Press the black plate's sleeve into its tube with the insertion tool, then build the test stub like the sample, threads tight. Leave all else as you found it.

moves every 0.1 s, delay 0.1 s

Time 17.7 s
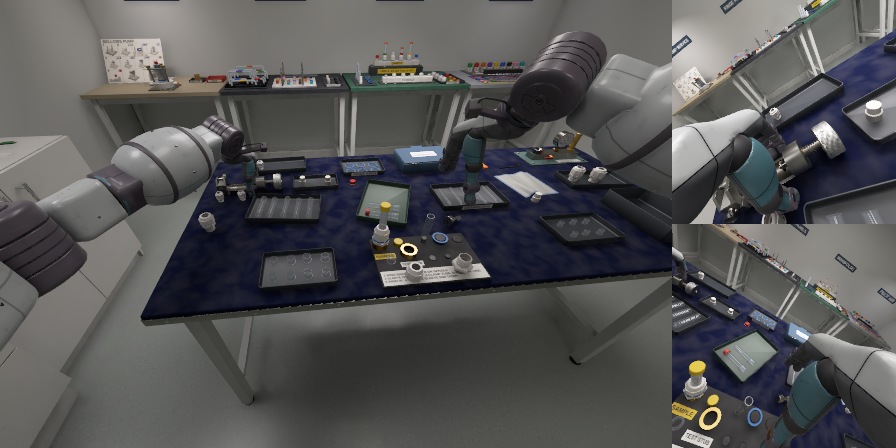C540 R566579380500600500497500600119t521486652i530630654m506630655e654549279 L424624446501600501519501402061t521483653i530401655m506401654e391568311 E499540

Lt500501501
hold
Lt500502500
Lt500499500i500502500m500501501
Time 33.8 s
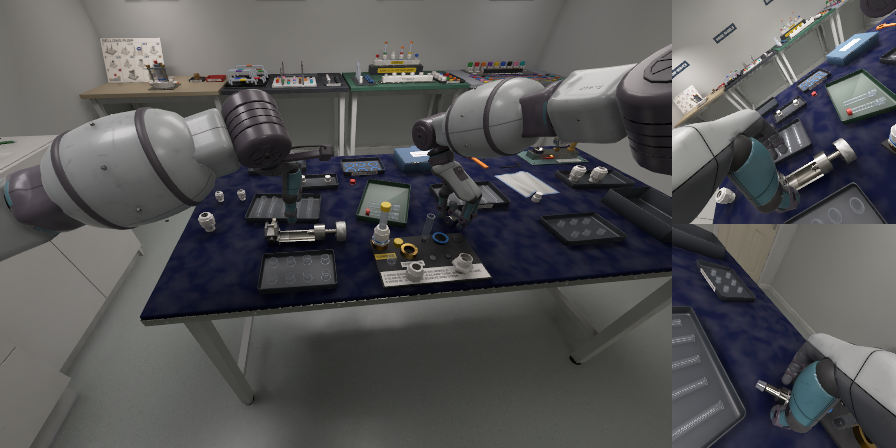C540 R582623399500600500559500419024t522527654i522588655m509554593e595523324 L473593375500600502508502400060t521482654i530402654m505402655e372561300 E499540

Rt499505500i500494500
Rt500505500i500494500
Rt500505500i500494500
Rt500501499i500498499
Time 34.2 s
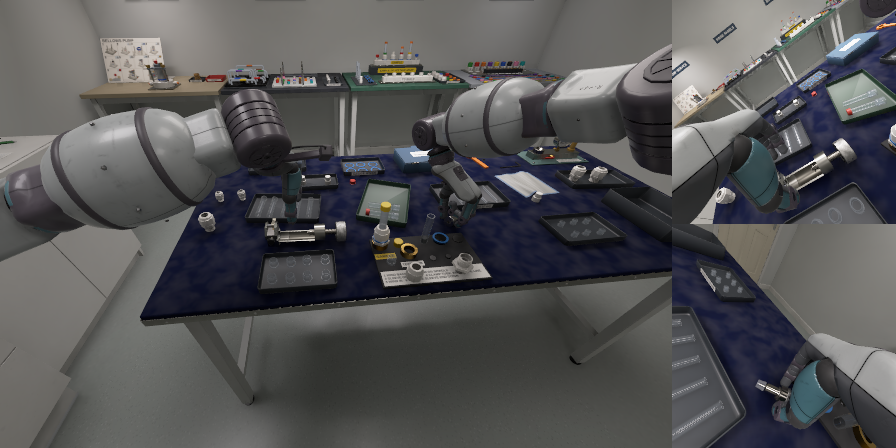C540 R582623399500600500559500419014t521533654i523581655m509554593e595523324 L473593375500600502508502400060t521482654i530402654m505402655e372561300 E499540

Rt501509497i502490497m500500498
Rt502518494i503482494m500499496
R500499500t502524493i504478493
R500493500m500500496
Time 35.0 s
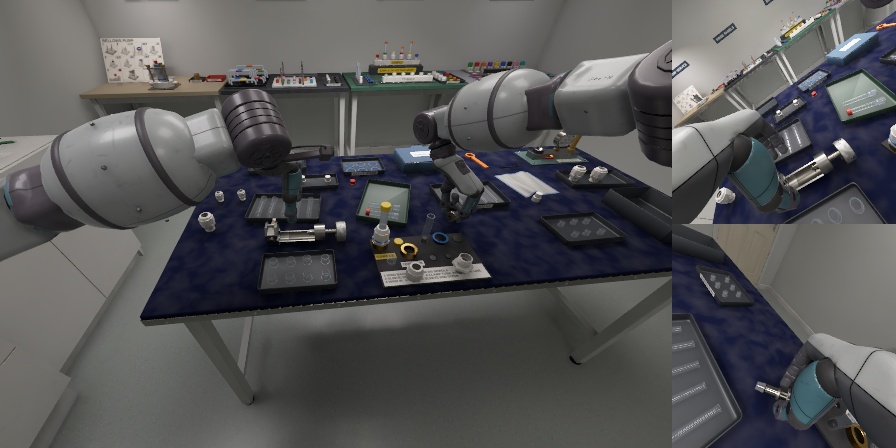C540 R582618399500600500559500419010t520535653i523578655m509554585e596521323 L473593375500600502508502400060t521482654i530402654m505402655e372561300 E499540

Rt504523493m500500496
hold
Rm500501497
R500497499 L500499500t500496500i500501501m500502500
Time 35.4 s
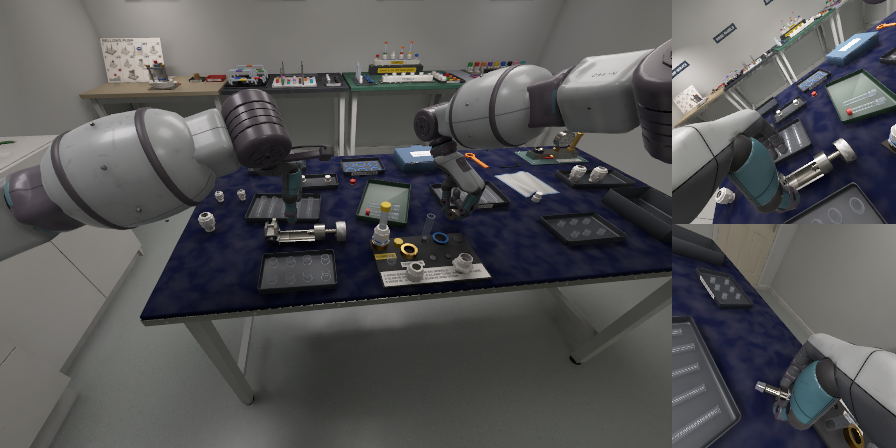C540 R582617399500600500559500419011t521535653i523578655m509554581e596520323 L473593375500600502508502400060t521482654i530402654m505402655e372561300 E499540

R500487499500499500500e500490498 L500494500t500492500i500505501m500506500
R500475500501497499500e501481495 L501488500500501500500t500490500i500509500m500509500
R497459500504491498500e505466489 L504482498500502500500t500489500i500511500m500510500
R495449499506483497500e511458483 L509478497500505500500t500496500i500507500m500506500
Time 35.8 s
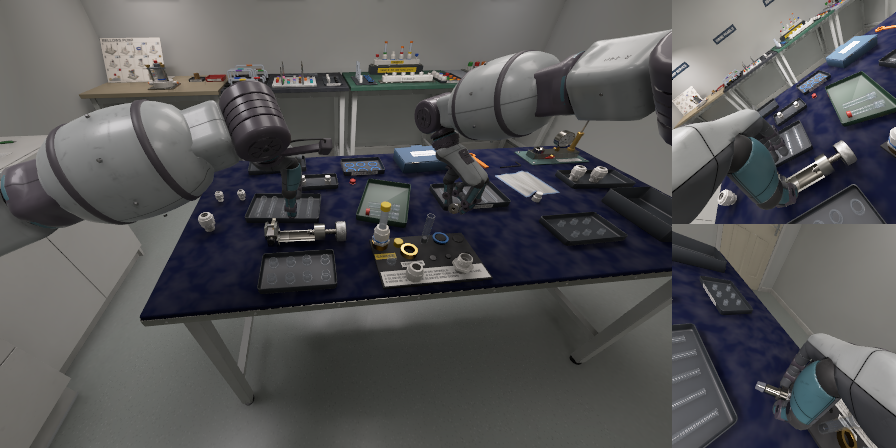C540 R582611399500600500560500420011t521535653i523578655m509555580e597516322 L474591375500600502508502400048t521475654i530407655m505408655e372560300 E499540

R494448499508476496500e523466478 L519478494500510500500t500496500i500506500m500505500
R494458499510472496500e533481477 L528485491500515500500t500498499i500503499m500502499
R495471500511471497500e538491476 L535493491500518500500t501492498i500506498m500503499
R495482500511471497500e538499477 L537498492499519500500t500499500i500501500m500501500
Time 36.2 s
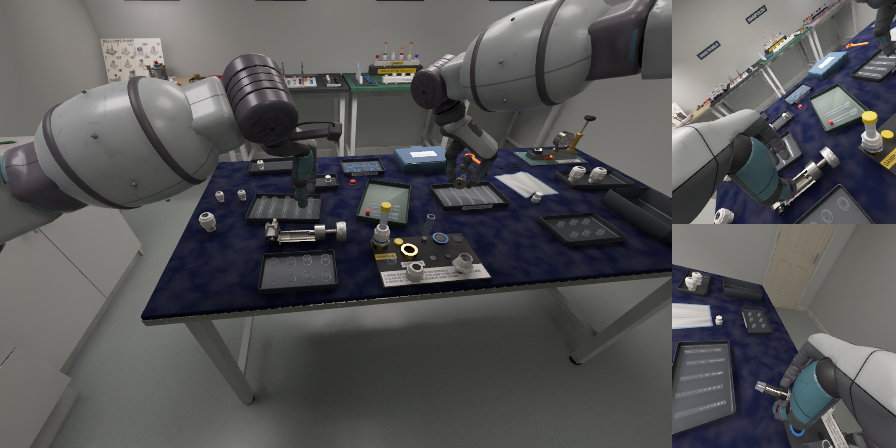C540 R580589400503599515586505450011t521535653i523578655m509555579e606502314 L483582373500600502490502401032t521468653i530416654m506415654e376556303 E499540

R494491500512471498500e542513478 L536500491499520500500t500497500i500503500m500502500
R494495500512471499500e544523478 L536500491500520500500t500493498i500505499m500503499
R495499500512471500500e544528476 L536500490500520499500t500502500i500498500m500500501
R496501501512471501500e542526473 L537500490499520499500i500496501m500499501
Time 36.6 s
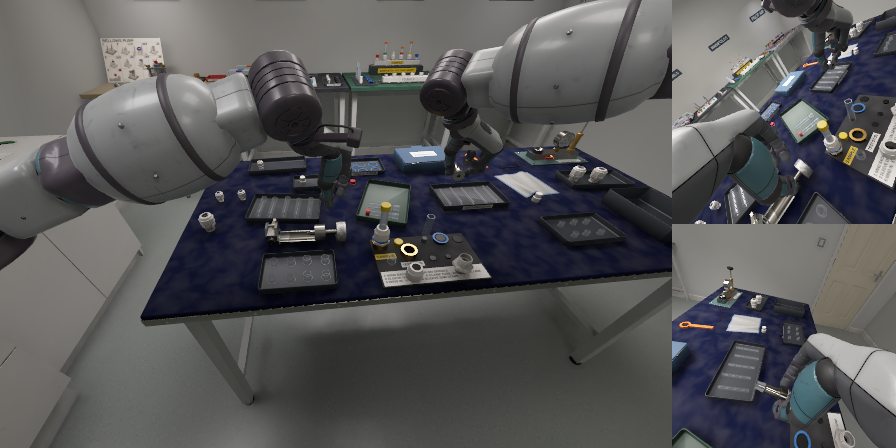C540 R577585401497595530599507487011t521535653i523578655m509555579e624506304 L497582369500600501464501407024t522464652i530420654m506417654e382556308 E499540

R497502501512471502500e541519468 L536500491499519500500
R497502501512471503500 L536500491499519500500
R497503501511471505500 L536500490500519499500
R497503501510471507500e535520463 L536502490500519499500
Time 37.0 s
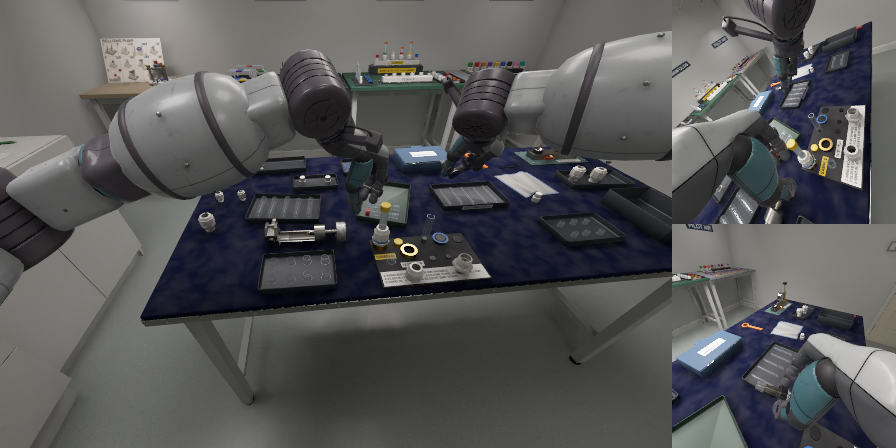C540 R574585402479589541594507532011t521535653i523578655m509555579e641515292 L513582365500600500438500421031t522468653i530416655m506417655e391557313 E499540

R498502503510471508500 L535507491499519500500
R498503503509470509500e527519466 L532513491499518500500e522506509
R498503504508470510500 L524523494500513500500e513511504
R498501504508471510500 L513531496500507499500e507517500
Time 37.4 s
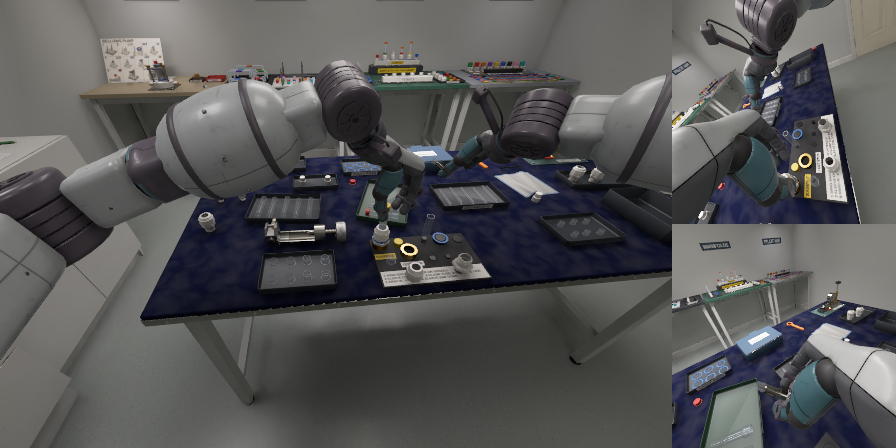C540 R571585403450579536566508574011t521535653i523578655m509555579e653523277 L530586361499600500417499444031t522468653i530416655m506417655e401560318 E499540

R499500504507476509500 L505529498499503499500
R500499504505481508500 L501521500
R499498503503484508500 L500517500
R500498504503485507500 L500516500
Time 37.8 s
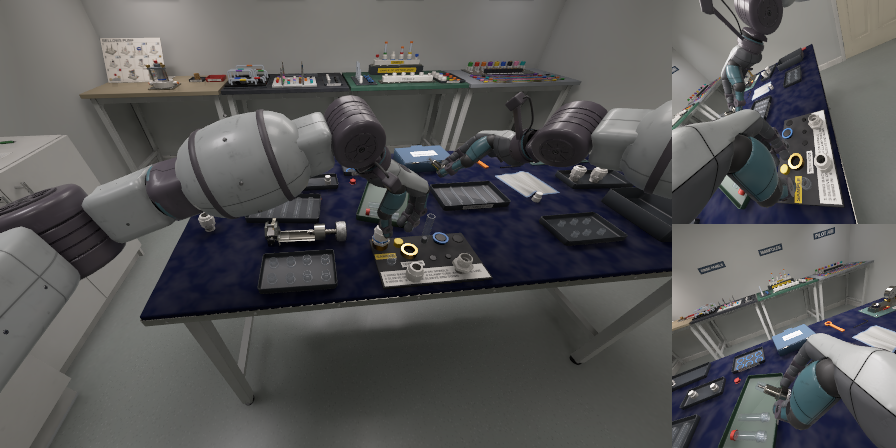C540 R569584403432570521536507593011t521535653i523578655m509555579e658527271 L533597360500600499415500448031t522468653i530416655m506417655e403566317 E499540

R501498505503486506500 L500512500
R501498505503486506500 L500510500
R500497504502486507500 L499509500
R499496503502486507500 L499508500
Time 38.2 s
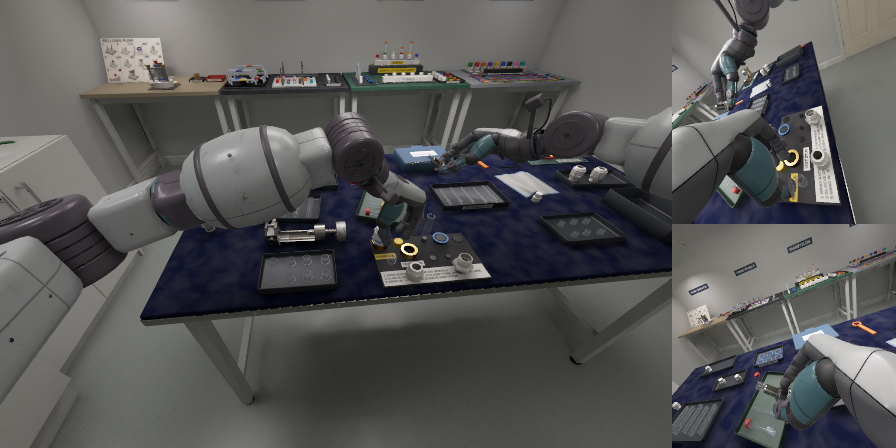C540 R568582404423563508514505599011t521535653i523578655m509555579e659532271 L533603360500600499415500448031t522468653i530416655m506417655e403569317 E499540

R498496503502487506500 L500506500
R498496503502490504500 L500504500
R499498502501494503500t505522493m500501499 L500503500
R500499500
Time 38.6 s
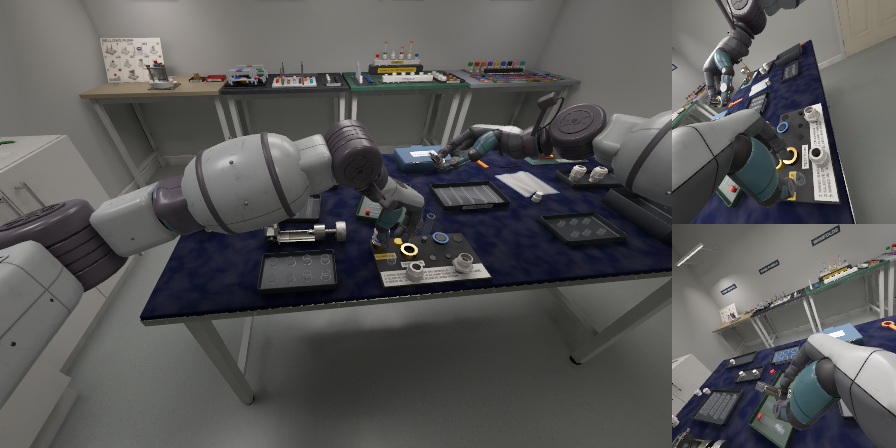C540 R567580405418557496497503600011t521535653i523578655m509555579e657541275 L532605360500600499415500447031t522468653i530416655m506417655e402571316 E499540

hold
hold
hold
L502510499501500500500
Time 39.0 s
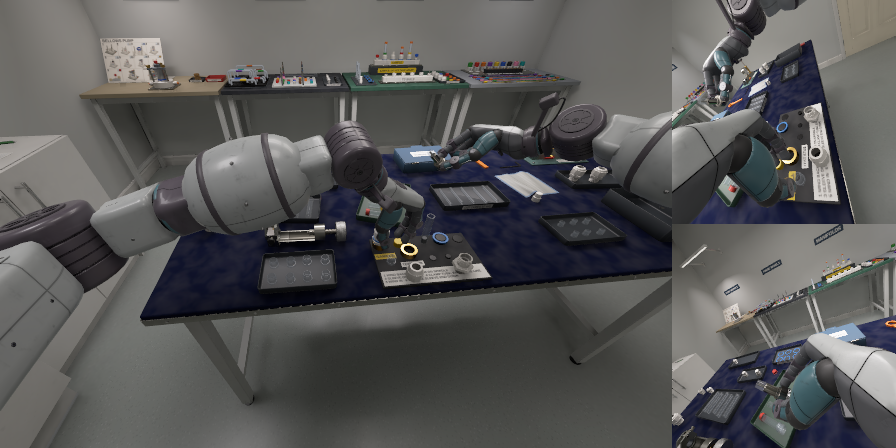C540 R567580405418557495496503600011t522535653i523578655m509556579e657542275 L533606360500600499415500447031t522468653i530416655m506417655e402571316 E499540

L503521499e501508498
L503528499
L502529500500499500500
R500500500500499500500 L501526500
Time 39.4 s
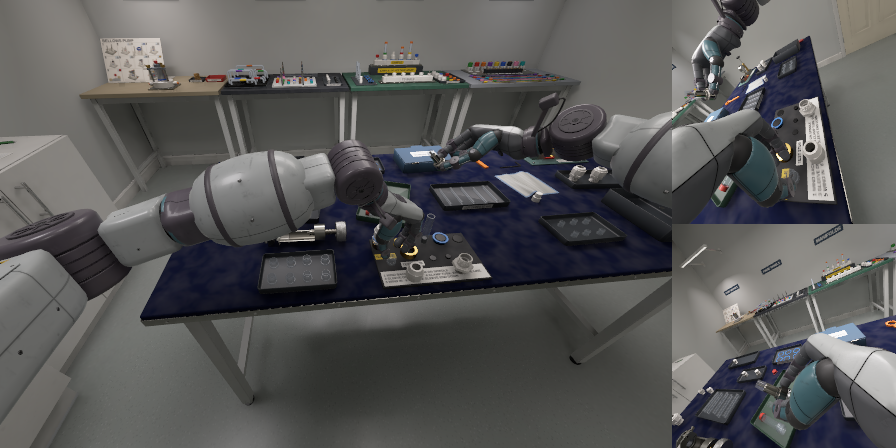C540 R567581405418557495496503600011t522535653i523578655m509556579e657542275 L534615360500600500415500447031t522468653i530416655m506417655e403574315 E499540

L500520500
L499512500
R500499500 L500507499
Rt503522494i504478492 Lm500497501
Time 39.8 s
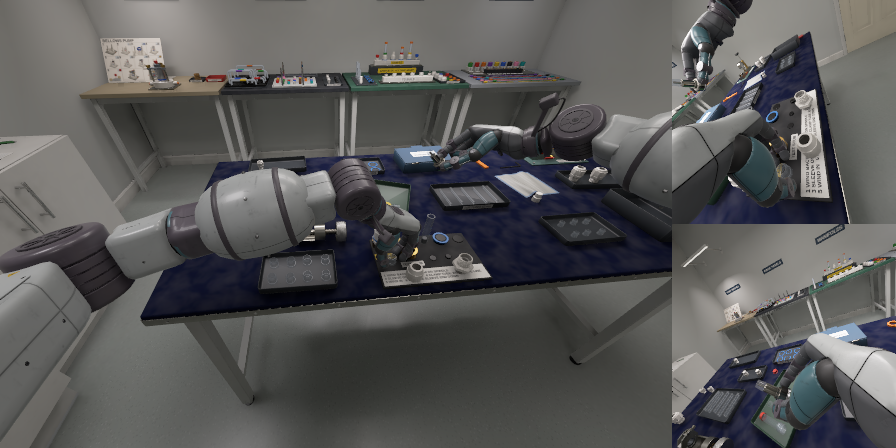C540 R567580405418557494495503600011t522535653i523578655m509556579e657543276 L534621361500600501415501447030t522468653i530416655m505419654e403579314 E499540

L500505500
L500505500m501496501
hold
Lm501495502
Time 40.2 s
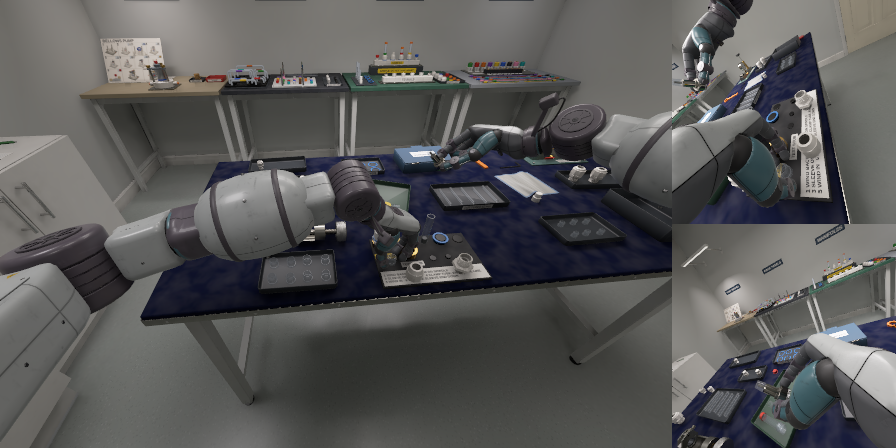C540 R567580405418557494495503600012t522535653i524578654m509556579e657543276 L534621361501600501416501446030t522468653i530416655m506419654e403580313 E499540

L501501499m500495502
L501497499m500494502
L501496499
hold
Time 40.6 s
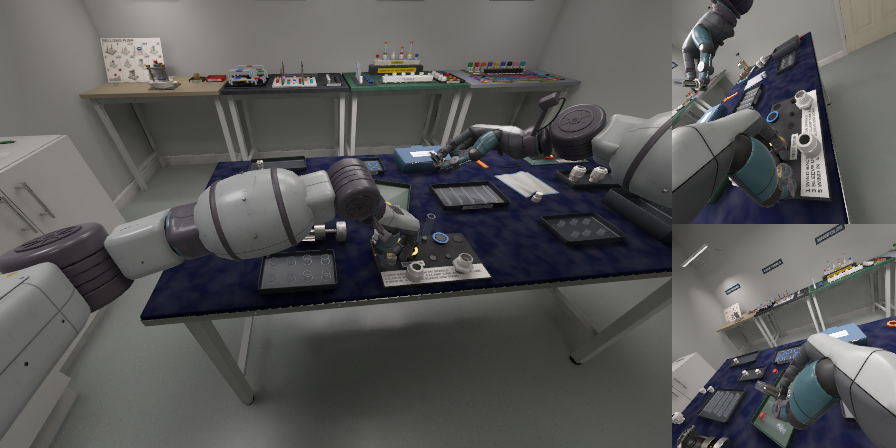C540 R567580405418557494495503600012t522535653i524578654m509556579e657543275 L534620360500600501416501446032t522468653i530416655m506416655e403579313 E499540

L501498500
hold
L500500500m500499500
hold
Lm500501500
hold
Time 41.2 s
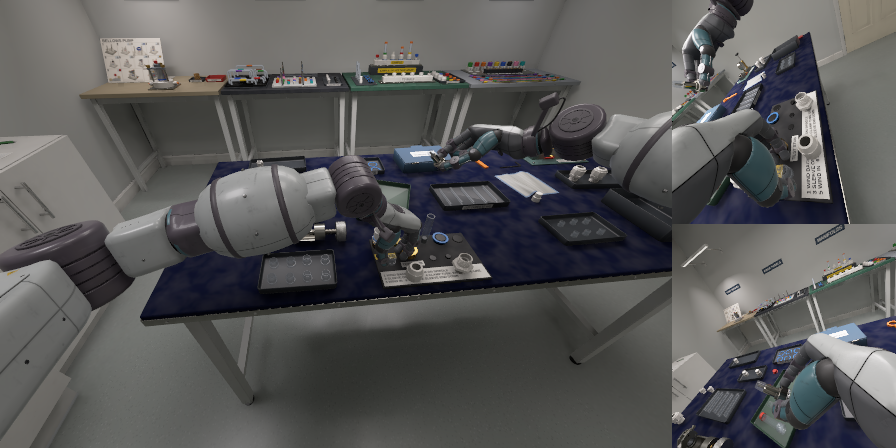C540 R567580405418557494495503600012t522535653i524578654m509556579e657543275 L534620360500600500415500447033t522468653i530416655m506414655e403579314 E499540

Lt500497501i500504500m500504500
Lt500494500i500508500m500507499
Lt500491500i500511500m500510499
Lt500490500i500506500m500511500
Lt500496500i500505500m500505500
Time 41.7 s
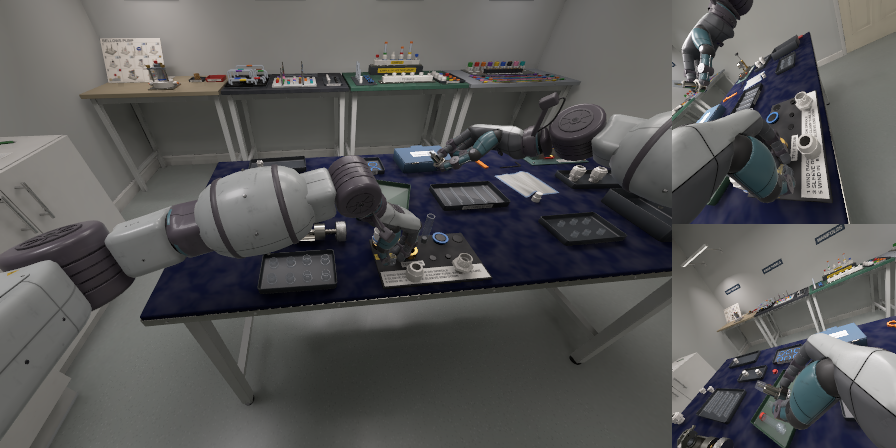C540 R567580405418557494495503600012t522535653i524578654m509556579e657543275 L534620360500600500415500447017t522461653i530425655m506423654e403579314 E499540

Lt500500499i500503499m500500499
Lt500495498i500506498m500501498
Lt501489496i500508497m500503498
Lt501489497i500506498
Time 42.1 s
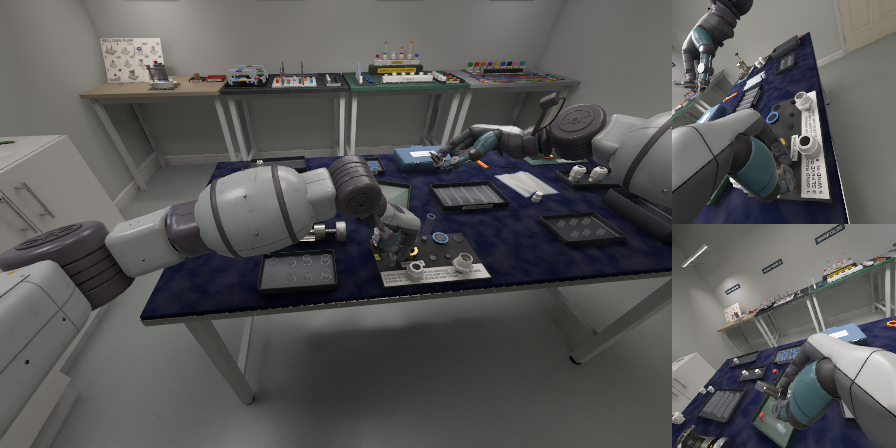C540 R567580405418557494495503600012t522535653i524578654m509556579e657543275 L534620360500600500415500447014t521461653i530428655m506425654e403579314 E499540

hold
L500496500i499506498
L500488500e500490503
L500483500
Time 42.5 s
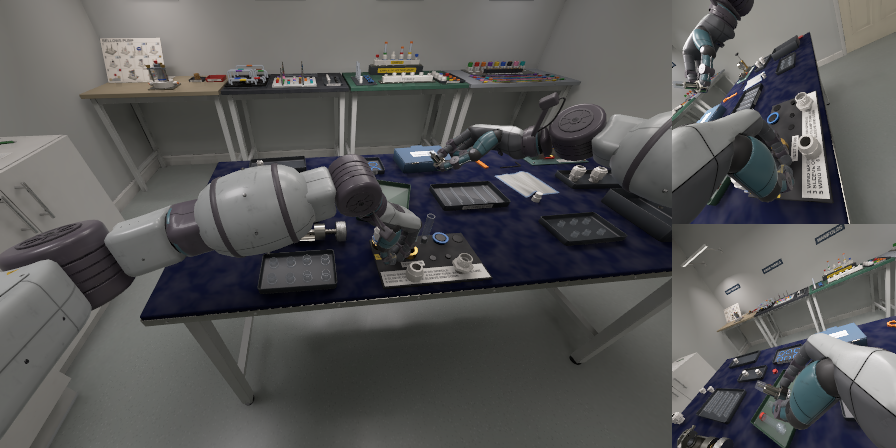C540 R567580405418557494495503600012t522535653i524578654m509556579e657543275 L534619360500600500415500447013t521460653i530428654m506425654e403579314 E499540

L500483500
L500488499
L500494500
L500498500
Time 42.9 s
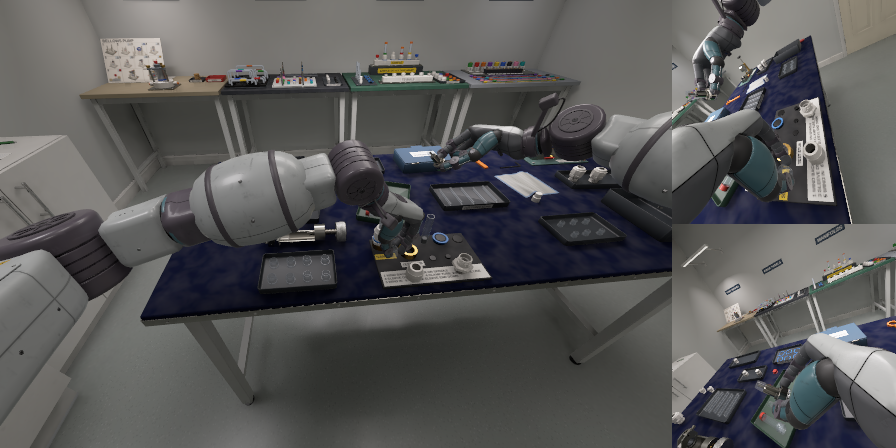C540 R567581405418557494495503600012t522535653i524578654m509556579e657543276 L534613360500600500415500447013t521460653i530428654m506425654e403575315 E499540

hold
hold
L500488500
L500474500
L499459500
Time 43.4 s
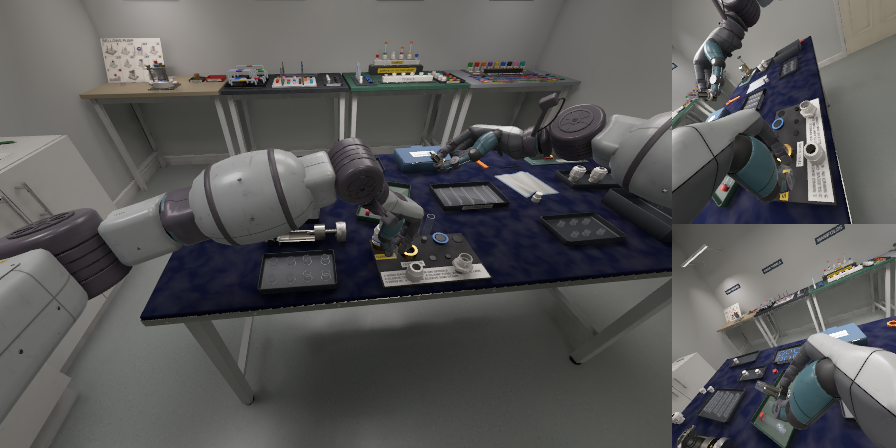C540 R567581405418557494495503600012t522535653i524578654m509556579e657543275 L534611360500600500415500447013t521460653i530428654m506425654e403574315 E499540

L495451501499498499500m500502500e498473506
L481451505496493497500e484475499
R497499499 L465459508493488495500e473484491
R483499496 L451472511491484492500t502489497i500507498m500503499e460496481
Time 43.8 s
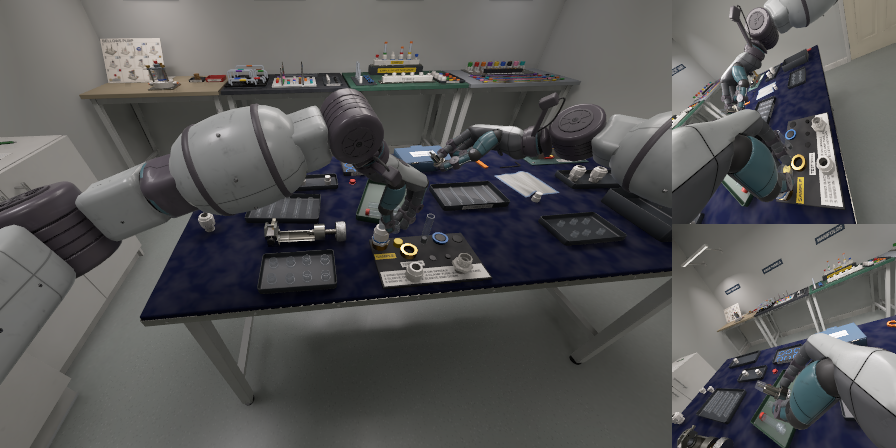C540 R567581405418557494495503600012t522535653i524578654m509556579e656543275 L530591361502600498418501443013t521460653i530428654m506425654e400564317 E499540

R467500492 L442485512490481490500t502488497i500508498e452504473
R452500489 L438492513489480489500t502486496i500509497e449508467
R443499486 L438493513490479488500t501488497i499508498e451508464
R439499485 L439492512491479488500t501491498i499506498m500502499e452507461
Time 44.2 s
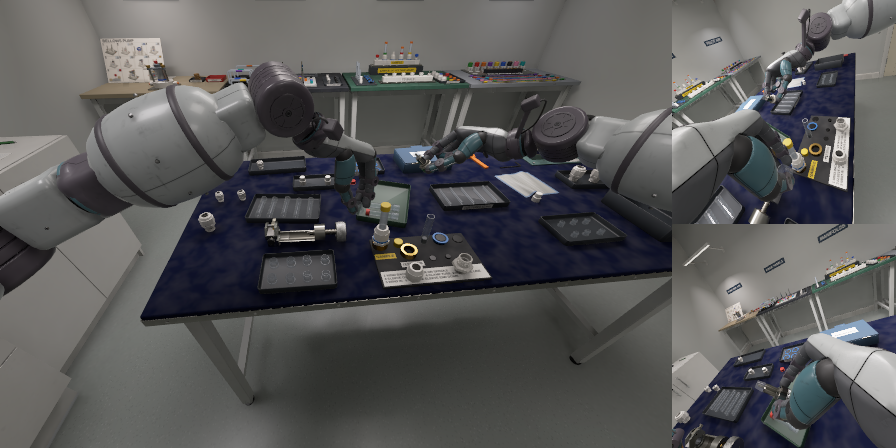C540 R554581401418557494495503600012t522535653i524578654m509556579e655540278 L507582365519597487436502423012t522459653i530428655m506425654e381564306 E499540

R438500485 L440493511492480487500e455506459
R441499486 L442494510493481487500e459505458
R444499487 L445494510494482488500e463503459
R455500489 L456495507496485490500
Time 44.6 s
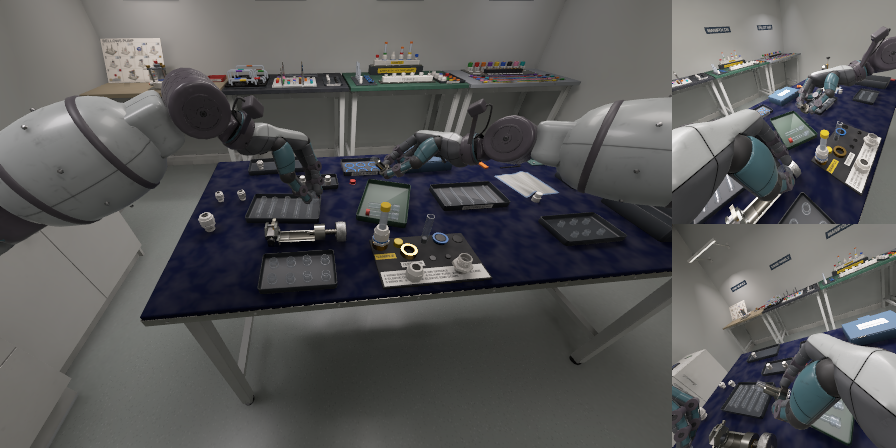C540 R528581395418557494495503600012t522535653i524578654m509556579e649530286 L482579370542589485463501407013t521460653i530428655m505425654e362567288 E499540

R469501492e477462516 L469496505498489493500
R478501494e482475512 L478498504499492495500
R480502494e490495509 L480497504500493495500
R478504493e497515508 L479499503499493495500
